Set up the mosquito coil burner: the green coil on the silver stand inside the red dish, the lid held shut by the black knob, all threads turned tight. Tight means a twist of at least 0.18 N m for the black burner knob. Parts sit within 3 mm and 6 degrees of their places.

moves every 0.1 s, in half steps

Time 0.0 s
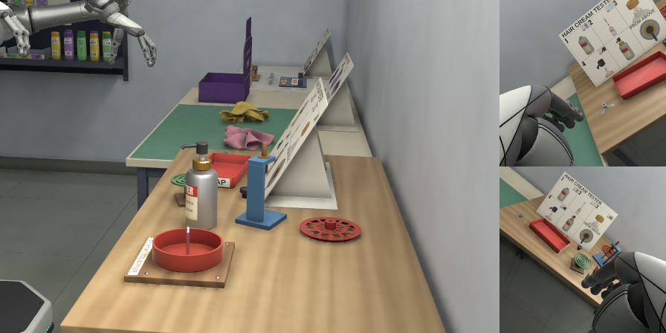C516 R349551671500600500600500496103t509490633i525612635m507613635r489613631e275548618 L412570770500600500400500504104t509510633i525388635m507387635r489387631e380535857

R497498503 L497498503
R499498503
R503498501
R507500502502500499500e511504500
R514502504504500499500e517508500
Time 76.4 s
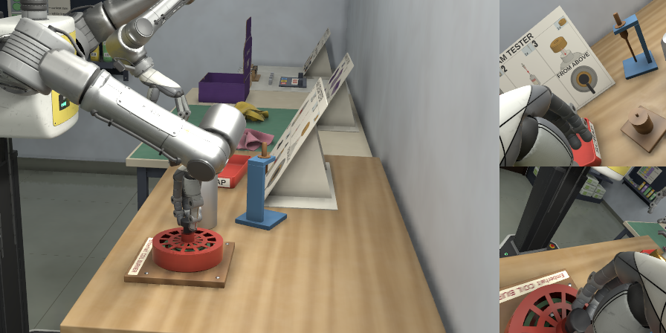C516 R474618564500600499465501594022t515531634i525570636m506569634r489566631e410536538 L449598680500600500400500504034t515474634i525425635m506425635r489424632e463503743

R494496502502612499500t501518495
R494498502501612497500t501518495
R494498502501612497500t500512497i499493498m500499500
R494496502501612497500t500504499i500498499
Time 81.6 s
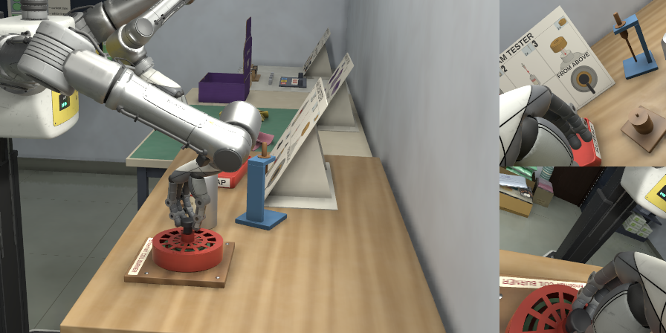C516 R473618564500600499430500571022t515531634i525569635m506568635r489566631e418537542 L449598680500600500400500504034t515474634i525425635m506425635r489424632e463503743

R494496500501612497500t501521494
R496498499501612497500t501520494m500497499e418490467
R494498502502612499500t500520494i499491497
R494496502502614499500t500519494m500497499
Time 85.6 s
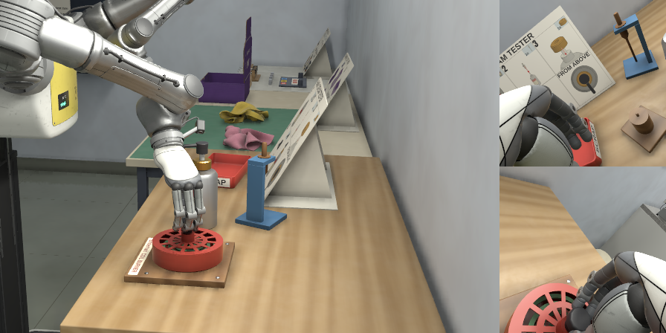C516 R473618564500600501534501406021t516532634i525570635m506569634r489567631e404523539 L449598680500600500400500504034t515474634i525425635m506425635r489424632e463503743

R501496502498614501500t502524492m500496499
R500498500498614501500t502524492i498486496
R498498501498612501500t502524492e571520534
R497498499498612501500t502524492i498487496
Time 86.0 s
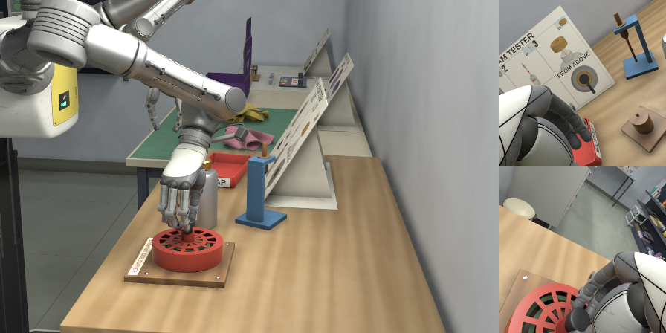C516 R473618564500600501453501412021t516532634i525570635m506569634r489566631e421526546 L449598680500600500400500504034t515474634i525425635m506425635r489424632e463503743

R497498499498612501500t502523493
R497498499498612501500t502522493i498488496
R496498499498612501500t502522493m500497499
R496498499500612500500t501521494e503524497
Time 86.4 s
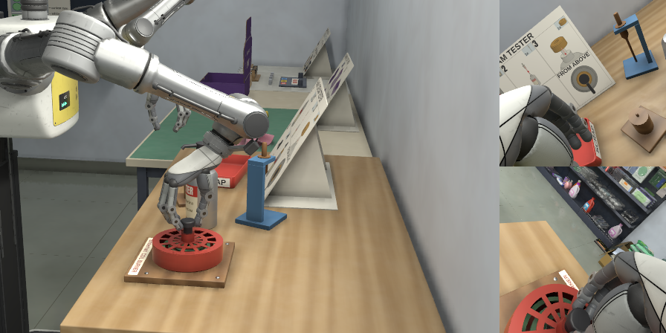C516 R473618564500600500403500476021t515531634i525570635m506568634r489566631e426533547 L449598680500600500400500504034t515474634i525425635m506425635r489424632e463503743

R496498499500612500500t501521494i499489497
R494498500500612500500t501521494
R494498500500612500500t501521494i499490497
R494498500500612500500t501520494m500498499
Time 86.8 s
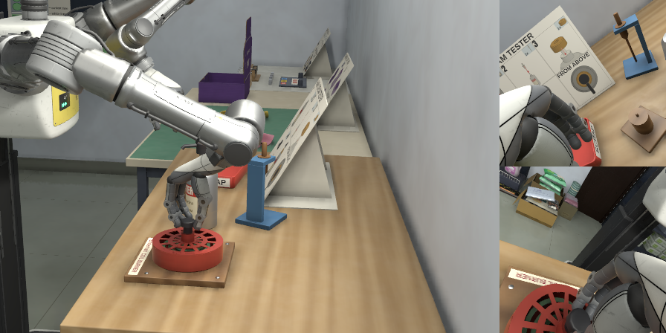C516 R473618564500600499417500555022t515531634i525570635m506568634r489566631e421536543 L449598680500600500400500504034t515474634i525425635m506425635r489424632e463503743

R494498500500612500500t501519494i498491497
R494498500502612499500t501518495i498492498m500499500e427492467
R494498502502612499500t501518495
R494498502502614499500t501520494i499491497m500498499
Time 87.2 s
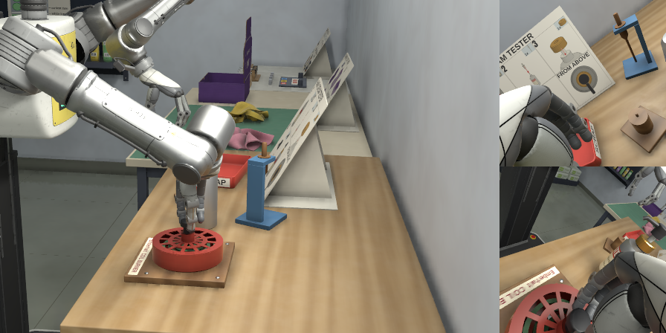C516 R474618564499600499485501599022t515531634i524570635m506569635r489566631e406535536 L449598680500600500400500504034t515474634i525425635m506425635r489424632e463503743

R494498502502614499500t501520494
R494498502502612499500t501513496i499493498m500499499
R494498502501612497500t500503499i500498500m500499500
R495498504501592497500t500499500i499500500m500500501
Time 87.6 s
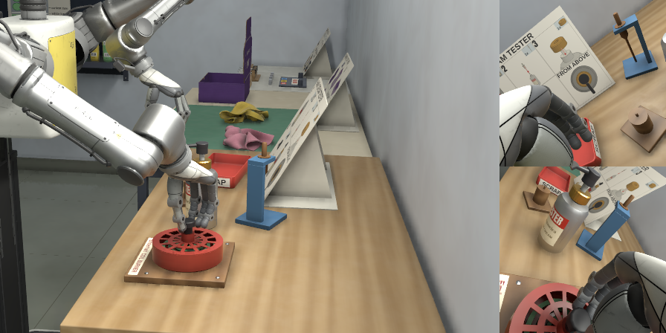C516 R473618563499600499562501579023t515531634i525571636m506570635r489566631e386531533 L449598680500600500400500504034t515474634i525425635m506425635r489424632e463503743

R495498504501512497500t500499500r500501500
R497498503502434499500t500499500i500501500m500501500r500502500
R499500504502400499500t500499500r500502500e580522510
R499500503500392500500t499497500i500504500m500503499r500504500
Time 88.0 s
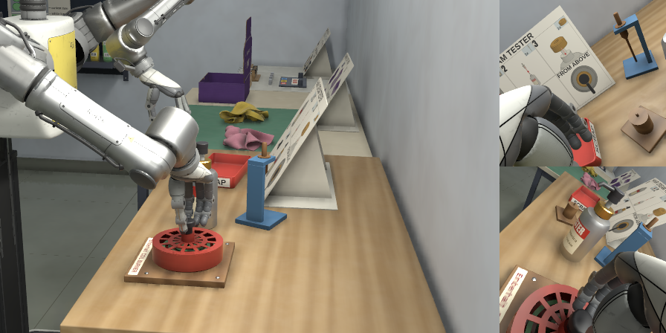C516 R473619564501600500520499598027t515528634i525572636m506571635r489568631e391532533 L449598680500600500400500504034t515474634i525425635m506425635r489424632e463503744

R499496503498392501500t499497500i500503500m500503499
R497496503498392501500m500502500
R499496503498392501500t500499500r500504500
R499498503497392503500m500501501r500504500e592510539
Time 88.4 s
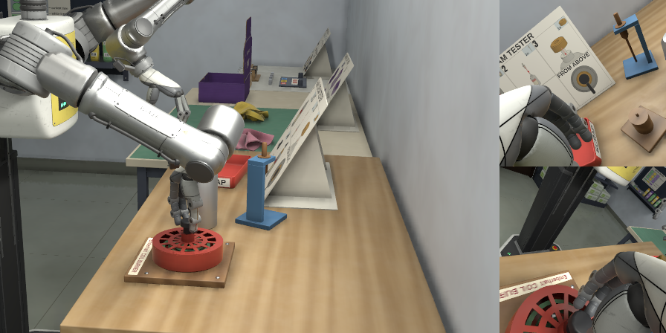C516 R473618564501600501443500582032t514526634i525575636m506574635r489573631e410537538 L449598680500600500400500504034t515474634i525425635m506425635r489424632e463503743

R499496503497392503500t500501500
R499496503496392501500
R499498503496392499500
R499496503496392499500e545486531
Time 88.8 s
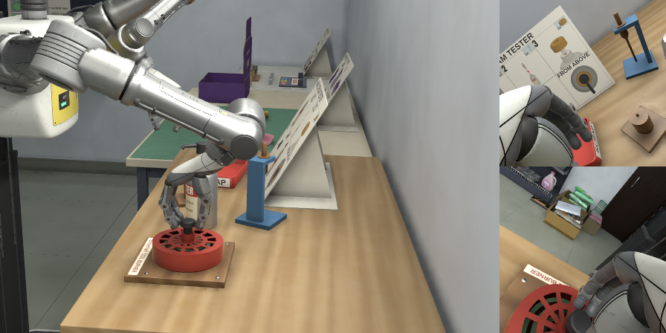C516 R473619564501600502401501515032t515526634i525575636m506574635r489575631e423536544 L449598680500600500400500504034t515474634i525425635m506425635r489424632e463503743

R498496501496392501500
R498496501496392501500
R498496501496392499500e506472511
R500496500497392497500
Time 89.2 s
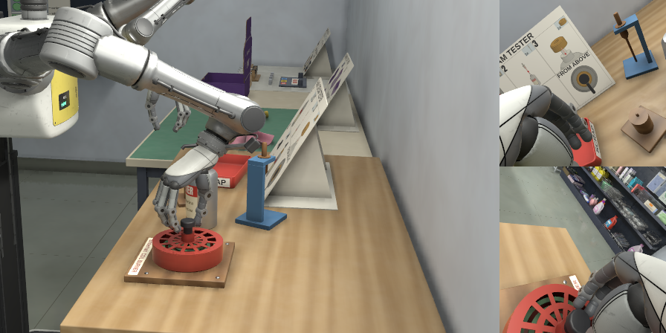C516 R473618564500600501421500438032t515526634i525575636m506574635r489575631e426531547 L449598680500600500400500504034t515474634i525425635m506425635r489424632e463503743

R500496500497392499500
R500496500497392499500
R501496502499392498500e458474483
R501496502499392498500t500503500i500497500m501498500r500498500
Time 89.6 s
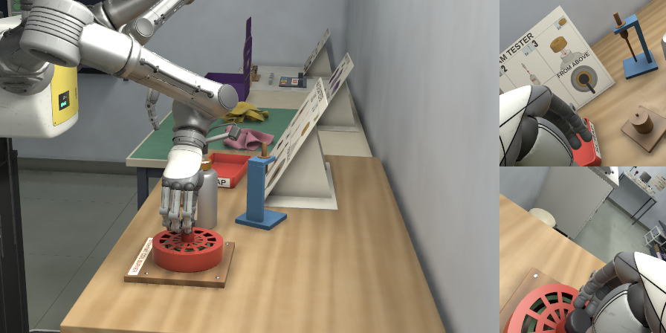C516 R473619564499600501491501400031t515527634i525575636m506574635r489575631e418526544 L449598680500600500400500504034t515474634i525425635m506425635r489424632e463503743

R499496503499392498500t501505500i500495500m501495500r500495500
R499496503501402496500t501505500i500495500m500495500r500495500
R499494503501442496500t500500499i500494500m500495500r500495500
R499494503499480498500t500499500i500499500m500495500r500495500
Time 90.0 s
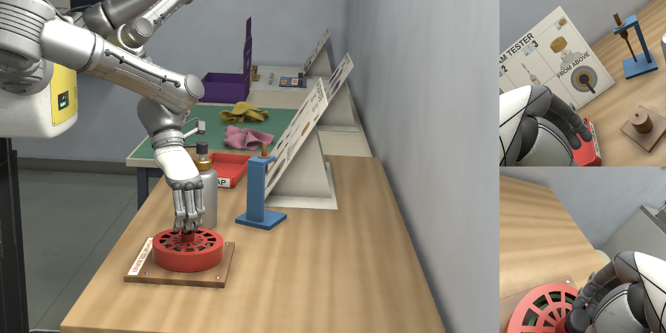C516 R473618563499600500545500411025t515528634i525571636m507569636r489569631e404524539 L449598680500600500400500504034t515474634i525425635m506425635r489424632e463503743

Rt500501500i500497499m500499500r500494500
R499498504501500497500t501512498i499492498m500498499
Rt502521494i499487496m500496497
Rt503527491i498484495m500493497
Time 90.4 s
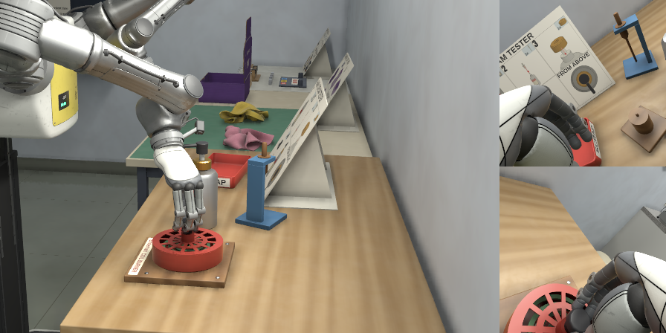C516 R473618563500600500545500411022t515531634i525570636m507568635r489564631e403524538 L449598680500600500400500504034t515474634i525425635m506425635r489424632e463503743

R499496503500510500500t502521493i498486495m500494497
R501496502500550500500t502521493i498485495m499493497r500499500e549500519
R501498502500588500500t502521493
R499496504498604501500t502524492i498484495
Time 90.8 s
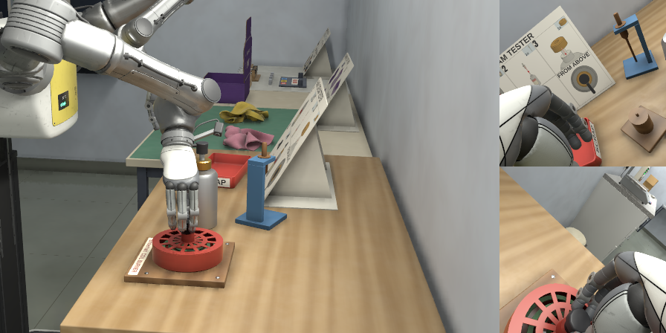C516 R473618564500600501502501400021t515531634i526569636m506567635r489563631e412524542 L449598680500600500400500504034t515474634i525425635m506425635r489424632e463503743

R499496503498608501500t502526492e573518533
R498498501500608500500t502525492
R498498501500610500500t502526491
R498498501500610500500t502526491
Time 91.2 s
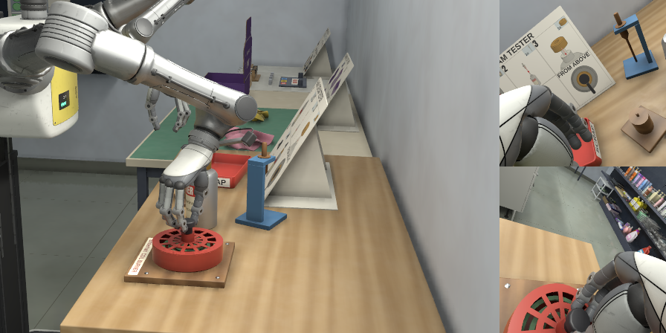C516 R473618564500600500429500430021t515531634i526569636m506567634r489563631e424529547 L449598680500600500400500504034t515474634i525425635m506425635r489424632e463503743

R498498501500608500500t502525491e522530507
R498498501500608500500t502526491m501494498
R497498499500610500500t502525491
R496498499500610500500t502525491i497484494e487520488
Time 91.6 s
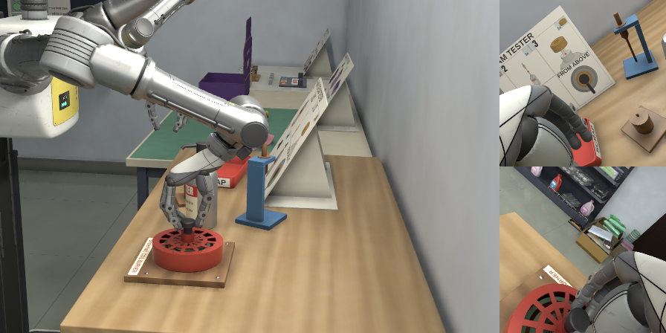C516 R473618564500600500400500503021t515531634i526569636m507567635r489563631e426535546 L449598680500600500400500504034t515474634i525425635m506425635r489424632e463503743

R496498499500608500500t502525491
R496498499500608500500t502526491
R496498499502610499500t502526491i497485495
R496498499501610497500t502526491
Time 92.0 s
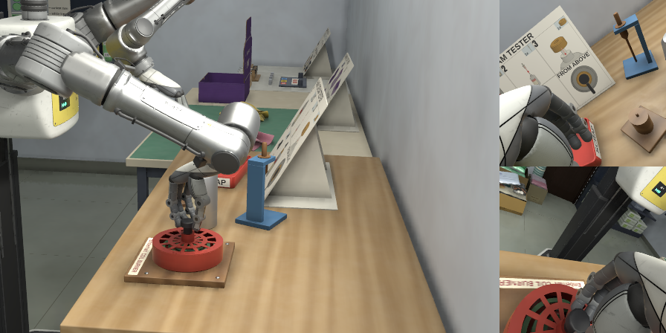C516 R473618564500600500433500574021t515530634i526568635m507567635r489563631e417537541 L449598680500600500400500504034t515474634i525425635m506425635r489424632e463503743

R496498499499610498500t502526491
R494498500500610500500t502527491e419486469
R494498500502610499500t502527491m499494498
R496498499501612497500t502527491
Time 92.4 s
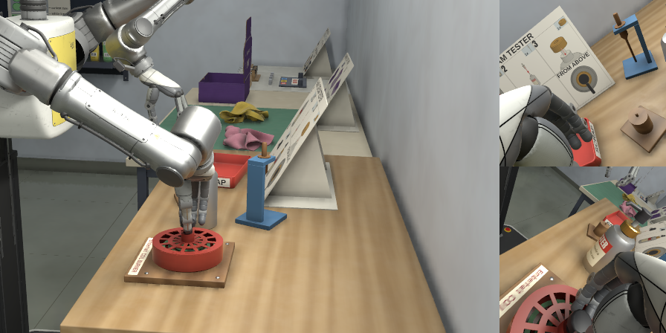C516 R473618564499600499507501600021t515530634i526567635m507569635r489563631e400535535 L449598680500600500400500504034t515474634i525425635m506425635r489424632e463503743

R498498501501612497500t502526491m499492497
R500498500501612497500t502526491i498488496m500489496
R506498498501600496500t502524492i498490497m499487496
R509496497501562496500t501523492m499484494r500499500
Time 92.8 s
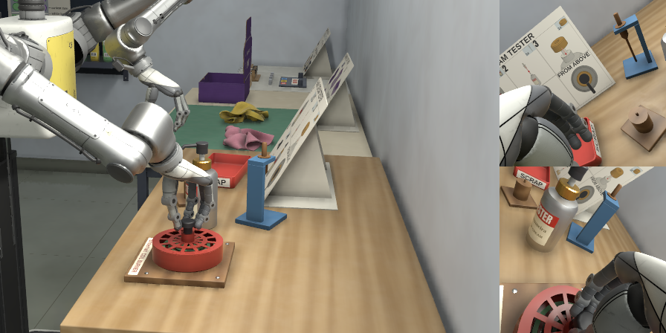C516 R471619565498600500572501570016t516534633i525561634m507573637r489563632e383530532 L449598681500600500400500504034t515474634i525425635m506425635r489424632e463503744

R511496494501524496500t501522493m499482494
Rt502524492i498492497m499487496r500498500
Rt502524492
R510496492t501517495i498494498m499491497r500499500
R510494492t500505499i499498499m500497499r500500499
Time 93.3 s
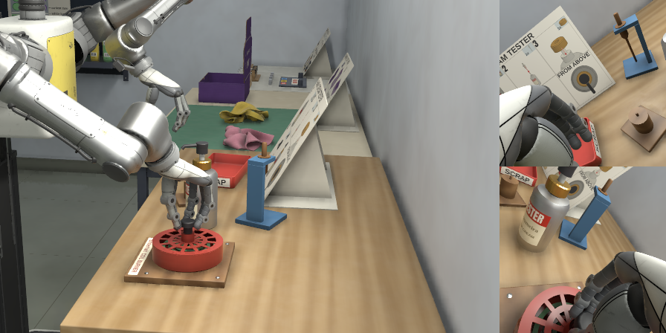C516 R471618565499600500575501567016t516534634i525560634m508573637r489562632e381529532 L449598680500600500400500504034t515474634i525425635m506425635r489424632e463503744

Rt500499500i500501500m500499500r500501500
R510494492t500499500m500500499
R508494493i499500499m500500499r500502500
Rt500500499i499500499m500501499r500502500
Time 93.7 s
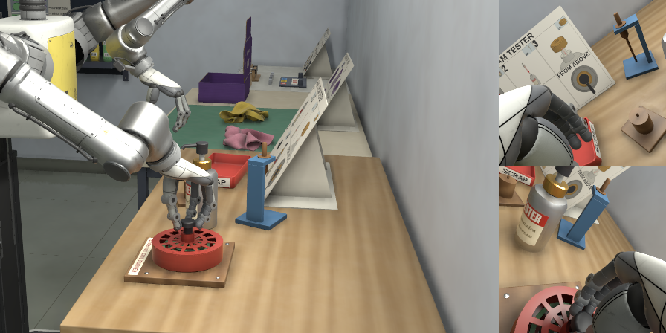C516 R472618565499600501575500566021t515531634i527563635m508574637r489563632e381529532 L449598680500600500400500504034t515474634i525425635m506425635r489424632e463503743

R505494496t500498499i499502499m500504500r500504500
Rt499494500i500509500m499506500r500509500
Rt499491500i500514500m499506499r500509500
Ri499514500m499502499r500510500
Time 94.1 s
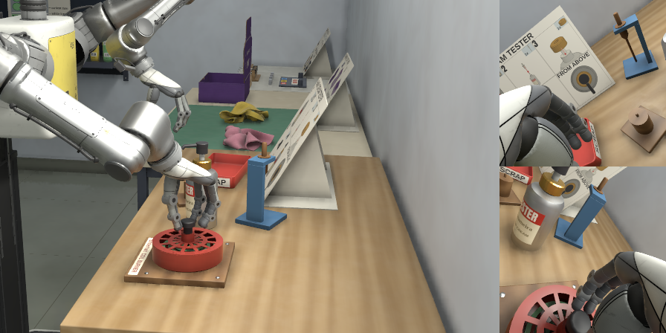C516 R473618564500600500575500566035t514525634i526574634m507579636r489572632e381529532 L449598680500600500400500504034t515474634i525425635m506425635r489424632e463503743

R497486503t500498500i498505500m499499499
R497462503t500498501i499502501m499501500r500507500
R498436501t499495500i499504501m500505500r500508500
R498414501t499492500i500508501m500509500r500510500
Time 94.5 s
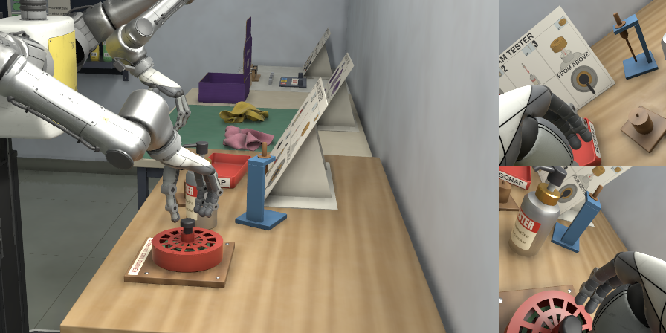C516 R473611564500600500575500566045t513520634i525581635m506581635r489581632e378527533 L449598680500600500400500504034t515474634i525425635m506425635r489424632e463503743

R499406503t499492500i500508500m500509500r500509500
R499406503
R499416503
R499436503
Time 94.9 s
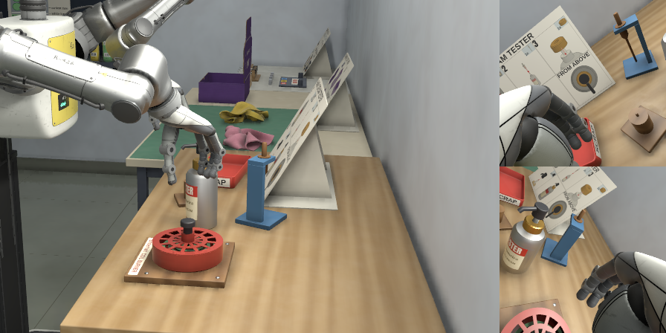C516 R473591564500600500575500566061t512512634i525589635m506590635r489590632e373524533 L449598680500600500400500504034t515474634i525425635m506425635r489424632e463503744

R499460503
hold
R496494501
hold
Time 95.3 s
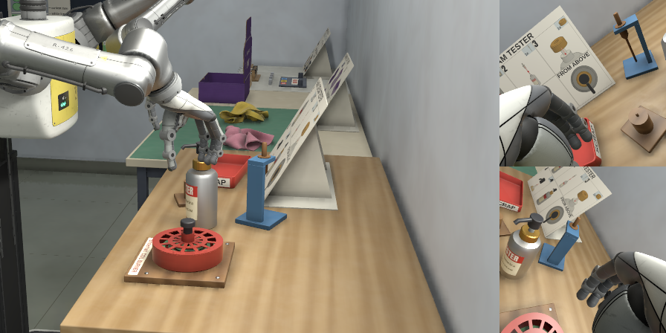C516 R473586564500600500575500566061t512512634i525589635m506590635r489590632e372524534 L449598680500600500400500504034t515474634i525425635m506425635r489424632e463503744

hold
R499498503
hold
hold
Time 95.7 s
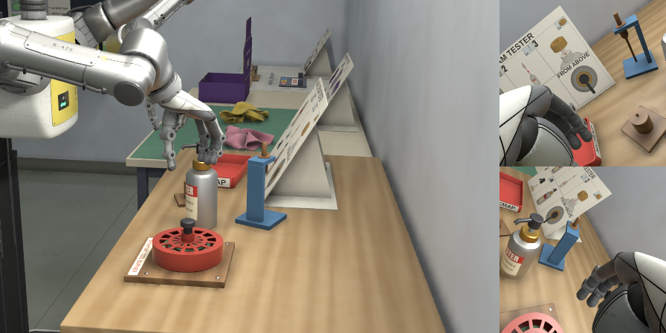C516 R473586564500600500575500566061t512512634i525589635m506590635r489590632e373524534 L449598680500600500400500504034t515474634i525425635m506425635r489424632e463503744

hold
hold
hold
hold
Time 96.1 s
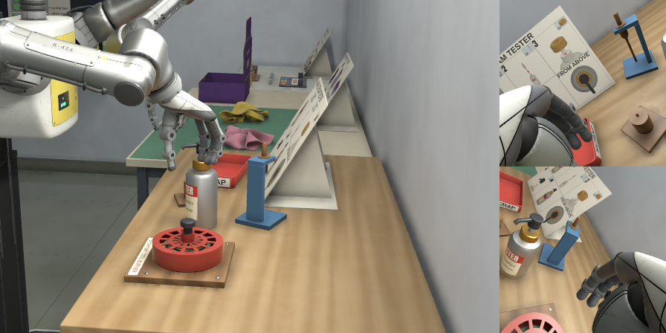C516 R473586564500600500575500566061t512512634i525589635m506590635r489590632e373524534 L449598680500600500400500504034t515474634i525425635m506425635r489424632e463503744

done
